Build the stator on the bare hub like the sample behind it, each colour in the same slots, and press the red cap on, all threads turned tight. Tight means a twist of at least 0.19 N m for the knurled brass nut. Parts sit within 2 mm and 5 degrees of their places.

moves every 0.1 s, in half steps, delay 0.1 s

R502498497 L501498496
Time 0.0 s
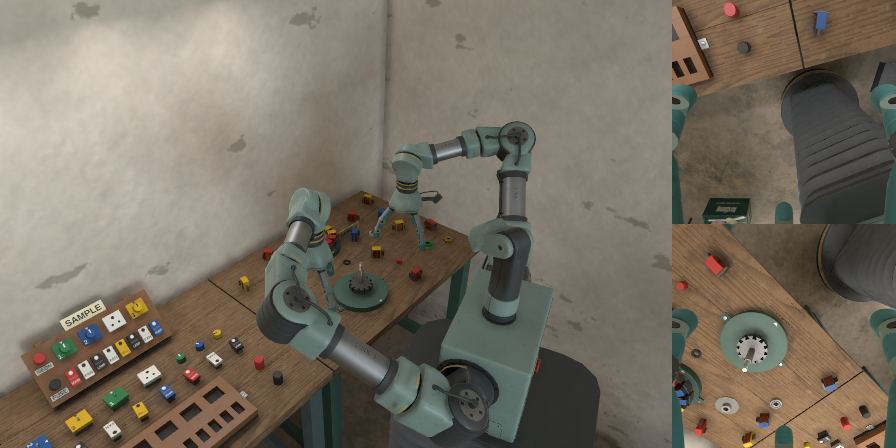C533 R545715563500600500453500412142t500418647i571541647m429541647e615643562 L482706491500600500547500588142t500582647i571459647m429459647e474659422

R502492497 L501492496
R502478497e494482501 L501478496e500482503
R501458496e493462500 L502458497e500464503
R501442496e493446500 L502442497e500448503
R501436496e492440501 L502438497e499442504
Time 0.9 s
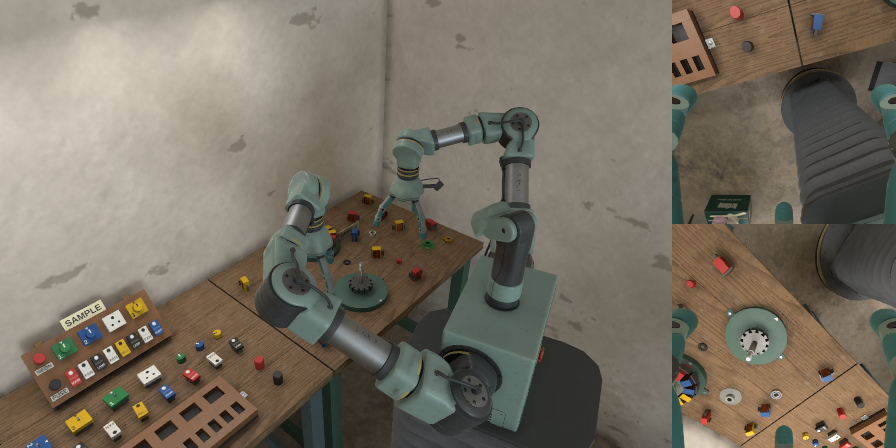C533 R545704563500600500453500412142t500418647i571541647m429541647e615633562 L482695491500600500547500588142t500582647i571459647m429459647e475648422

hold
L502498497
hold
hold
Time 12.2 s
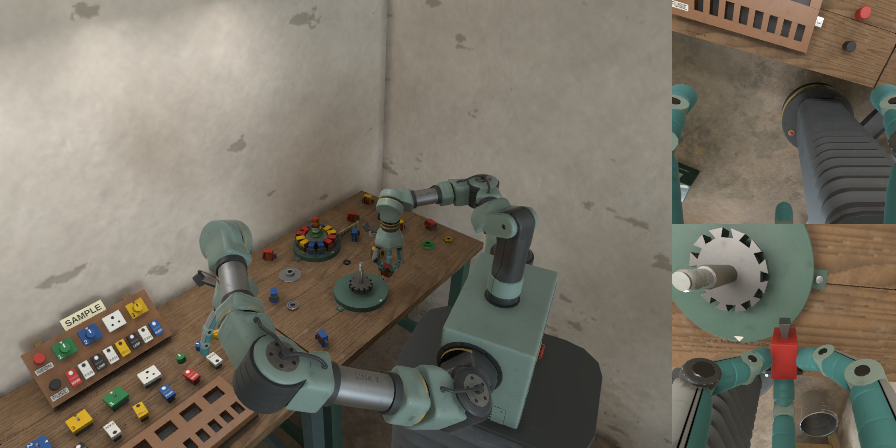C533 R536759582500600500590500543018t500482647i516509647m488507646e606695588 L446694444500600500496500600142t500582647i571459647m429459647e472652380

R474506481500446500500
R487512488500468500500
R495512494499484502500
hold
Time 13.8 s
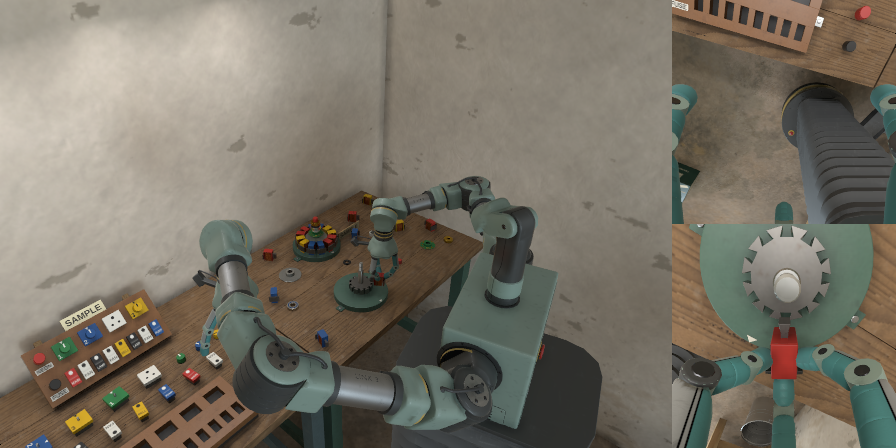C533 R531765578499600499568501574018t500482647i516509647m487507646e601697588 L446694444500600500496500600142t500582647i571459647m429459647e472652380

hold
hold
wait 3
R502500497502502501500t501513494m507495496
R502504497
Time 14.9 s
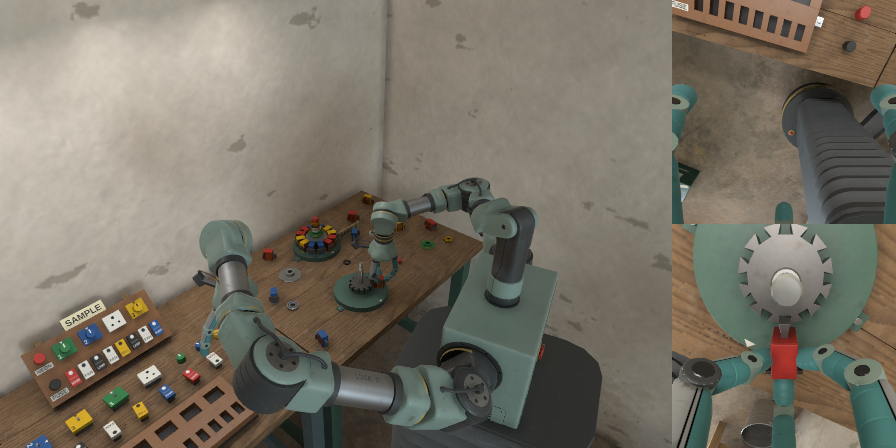C533 R531768578498600500568501573018t500482647i516509647m487507646e601698588 L446694444500600500496500600142t500582647i571459647m429459647e472652380

R500510497
R500510497
R501510498
R501510498t501513494m506495497
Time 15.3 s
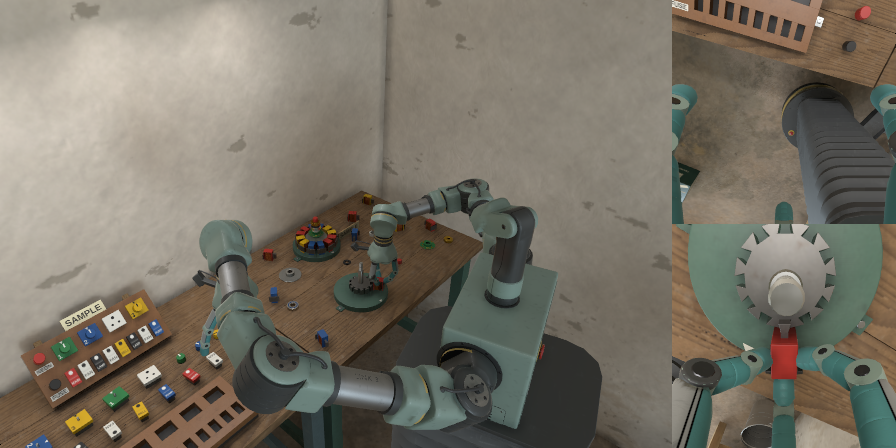C533 R531770579498600500568501573018t500482647i516509647m487507646e601699588 L446694444500600500496500600142t500582647i571459647m429459647e472652380

R501510498
hold
R501504498
hold
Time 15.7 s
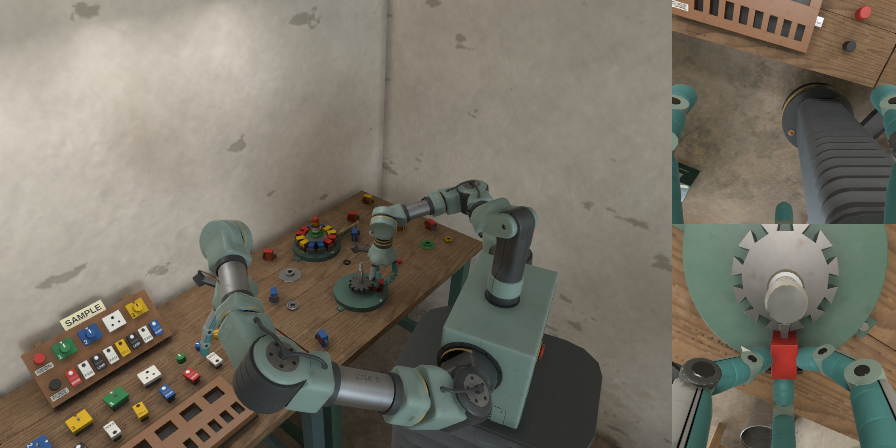C533 R531772579498600500568501573018t500482647i516509647m487507646e600700588 L446694444500600500496500600142t500582647i571459647m429459647e472652380

hold
hold
hold
Rt501507497i493493496m503497498
R501494498t500499500i499500500m501500500
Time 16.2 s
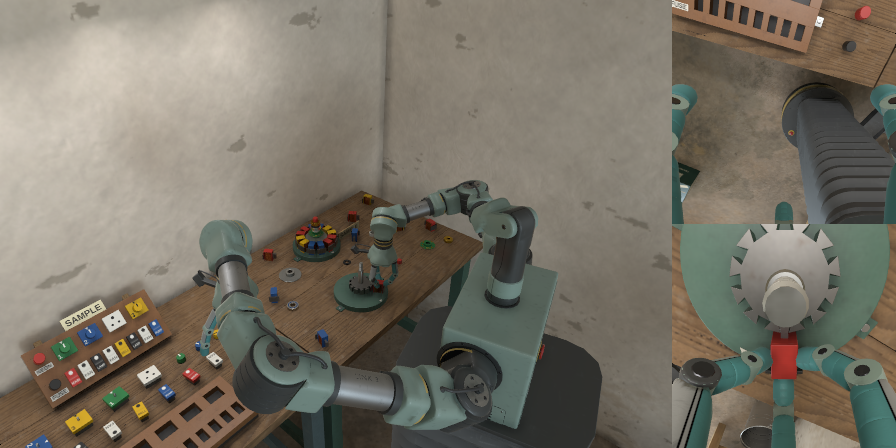C533 R531773579498600500568501573018t500482647i516509647m487507646e600700588 L446694444500600500496500600142t500582647i571459647m429459647e472652380

R501490498t500498500i501501500m499501500
R501484498t500500499
R501468496t500499500i501500500m498501500
R501450496500498500500t500498500i503501500m497501500
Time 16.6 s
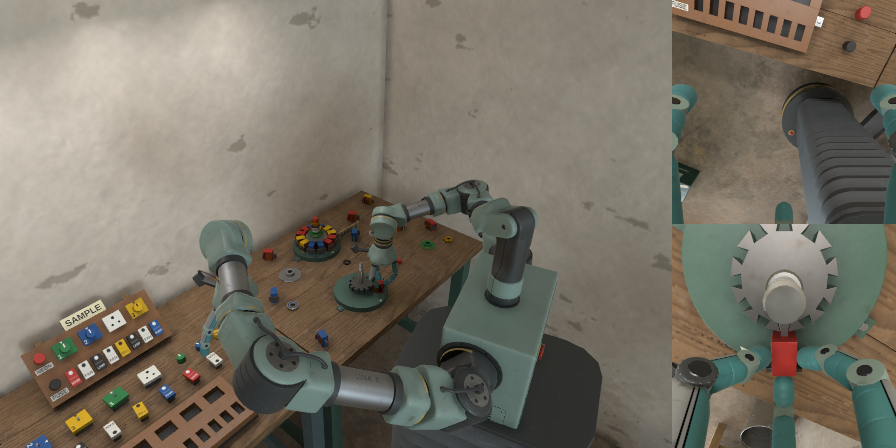C533 R531772579498600500568501573022t500480647i517511647m486508646e601700588 L446694444500600500496500600142t500582647i571459647m429459647e472652380

R494418488500490500500t500493500i506503500m491505500
R484392478500474500500
R460396453500444500500
R437418428501412498500e413448493
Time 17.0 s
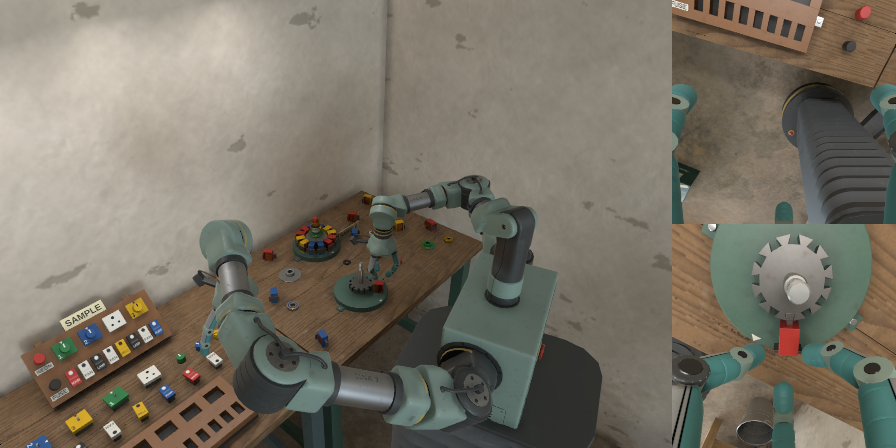C533 R529760577498600500563501577035t500474647i522513647m478512646e601696588 L446694444500600500496500600142t500582647i571459647m429459647e472652380

R417456408501388498500
R407486398504374498500
R403506395503370500500
R403520395503368500500
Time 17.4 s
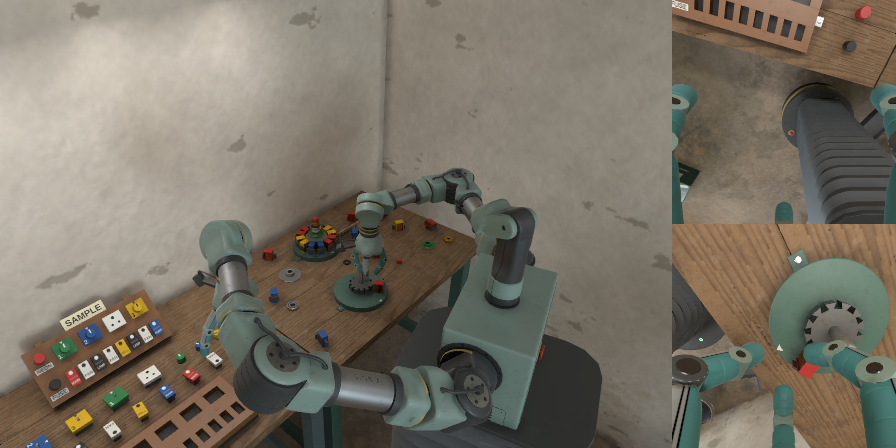C533 R517753564499600500512500599038t500473647i523514647m477513646e587689587 L446694444500600500496500600142t500582647i571459647m429459647e472652380

R406528395501368498500
R406532395501368498500
R408536396500370500500
R408538399500372500500
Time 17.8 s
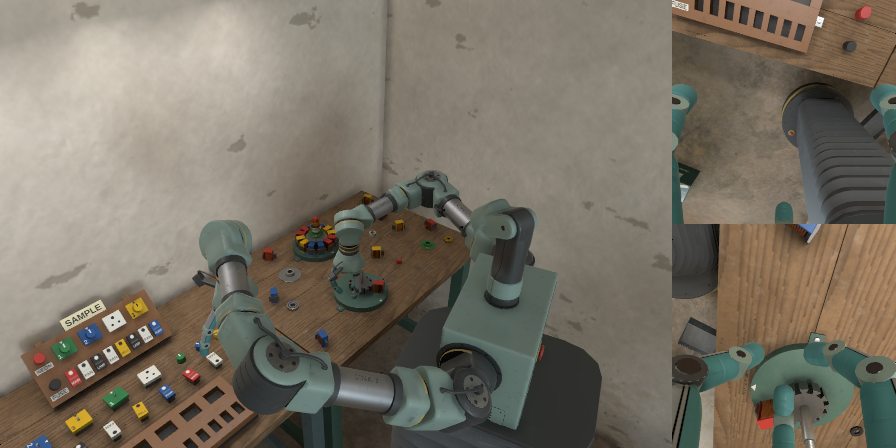C533 R502757548500600500445500584038t500473647i523514647m477513646e567687581 L446694444500600500496500600142t500582647i571459647m429459647e472652380

R415538407500380500500
R423536415500392500500
R437534428500410500500
R449532442500426500500
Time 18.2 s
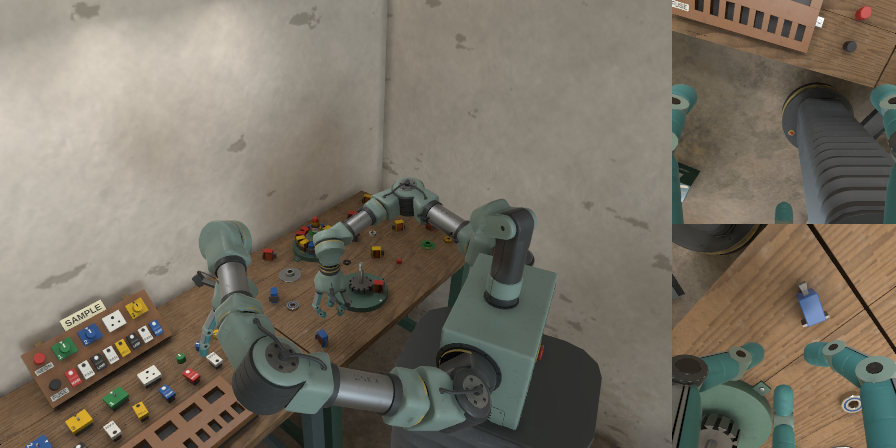C533 R489764534500600500407500536038t500473647i523514647m477513646e549688571 L446694444500600500496500600142t500582647i571459647m429459647e472652380

R466528459500448500500
R479526474499466502500
hold
R498508493500492503500
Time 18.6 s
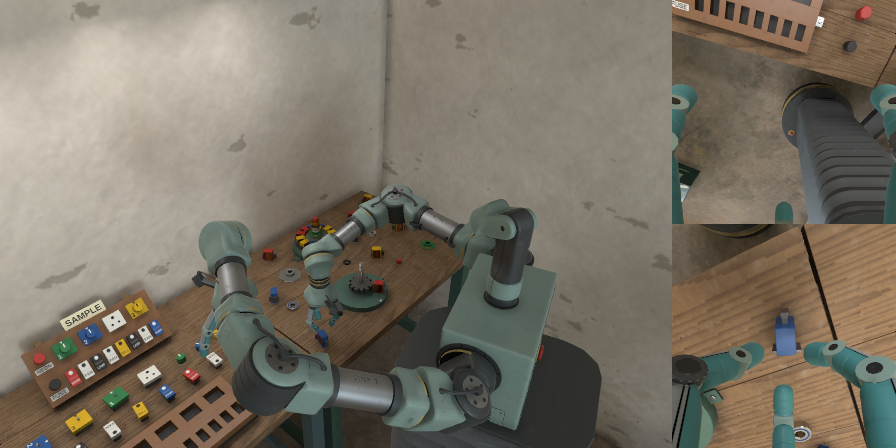C533 R483768528501600500400501508038t500473647i523514647m477513646e540690565 L446694444500600500496500600142t500582647i571459647m429459647e472652380

R501502498
hold
R503498500500500500500
hold
hold
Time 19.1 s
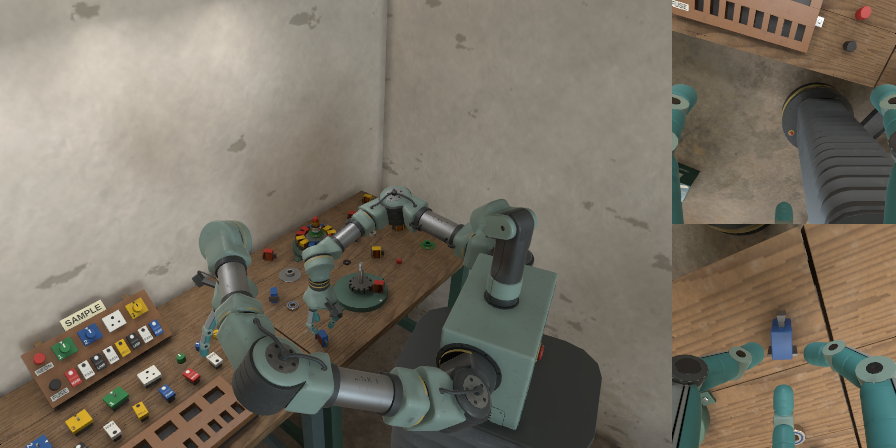C533 R483769527500600500400500506038t500473647i523514647m477513646e540691564 L446694444500600500496500600142t500582647i571459647m429459647e472652380

R502508501500498500500t500501500i499499499
R502520501t500504499i494496498m505498499
R503536502t500502500i498499500m502499500
R504542501500498500500t500504499i495497499m505498499
R503540500t500500501i501501500m500500501
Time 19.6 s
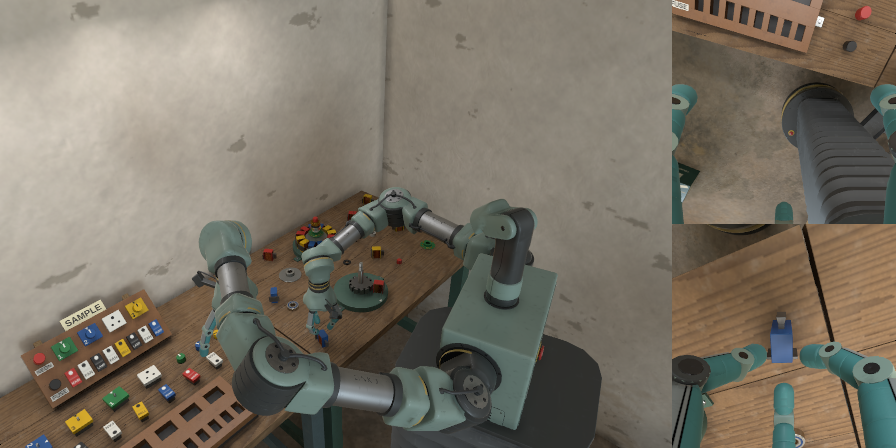C533 R482772527500600500400500505031t500476646i520512646m479512646e539692564 L446694444500600500496500600142t500582647i571459647m429459647e472652380

R502530501t500503500i497498500m502499500
R503518500500498500500t500504501i497498501m503498501
Rt500505500m504498500
Rt500499500i496498500m504498500
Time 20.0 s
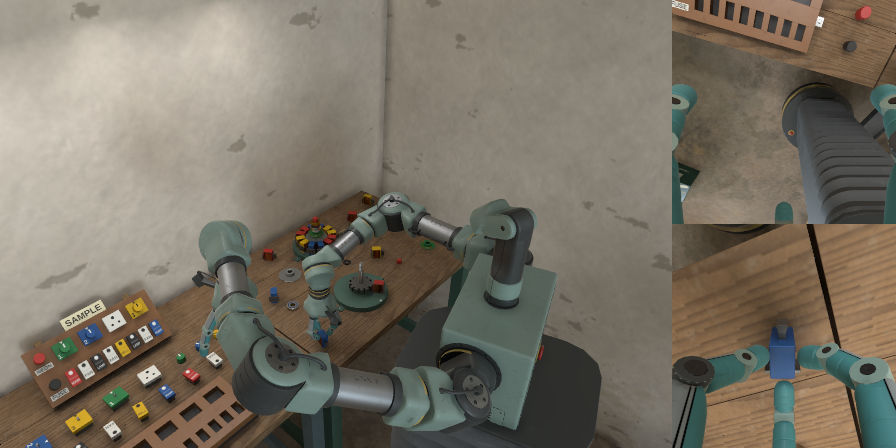C533 R482778527500600500400500504026t500479647i518510646m481511646e539696564 L446694444500600500496500600142t500582647i571459647m429459647e472652380

R503500500500498500500i500500499m505497500
Rt500504499i497498499m502498499
Rt500509497i492495496m507496496
Rt500511496i489493495m508495495
